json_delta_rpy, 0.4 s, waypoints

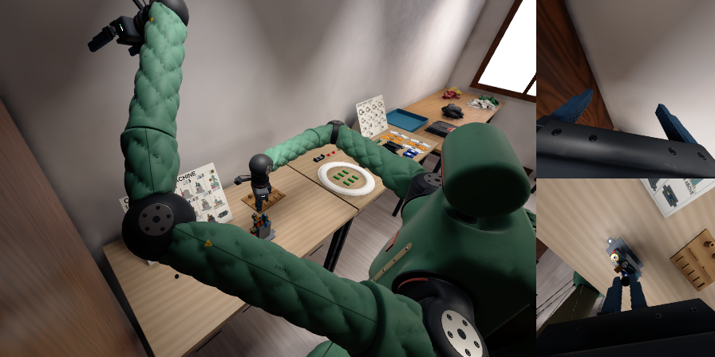R 648 -124 213, 0 0 -100, 67 -74 0, 14. L 1007 76 788, 87 18 -46, 7 -97 -24, 110. Base. Camera 298 570 950, 33 -73 -60, -89 -46 6

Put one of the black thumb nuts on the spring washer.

{"right": {"position": {"x": -21.3, "y": -31.1, "z": -27.3}, "rotation": {"roll": -0.4, "pitch": 0.1, "yaw": 4.0}, "grip": 0.10}, "left": {"position": {"x": 0.7, "y": 0.5, "z": -0.5}, "rotation": {"roll": -0.1, "pitch": 0.1, "yaw": 0.0}}}
